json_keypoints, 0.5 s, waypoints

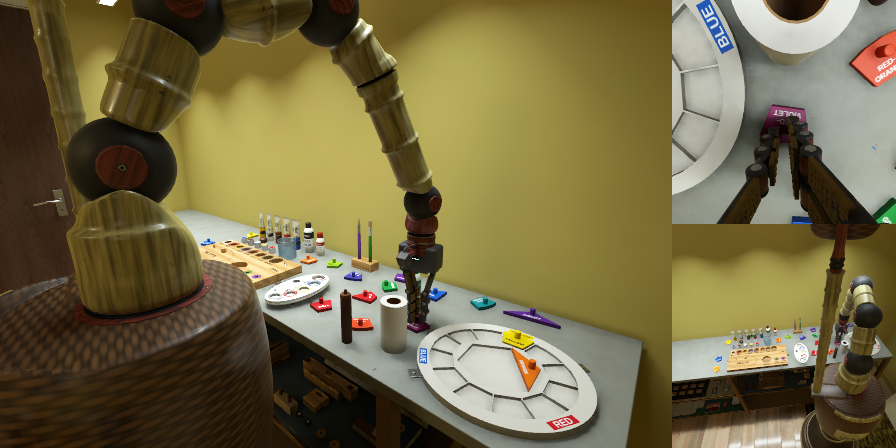R 578 -51 31, -1 0 -100, -31 95 0, 9. Base. Camera 18 -541 446, 54 80 -25, 82 -56 -3
{"arm": {"points": [579.4, -51.2, 151.0, 582.4, -65.2, 31.0, 573.3, -37.5, 31.1]}, "base": [0.0, 0.0, 0.000]}

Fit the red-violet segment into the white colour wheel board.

{"arm": {"points": [566.4, -92.5, 209.6, 564.2, -102.5, 89.6, 565.8, -82.5, 89.6]}}
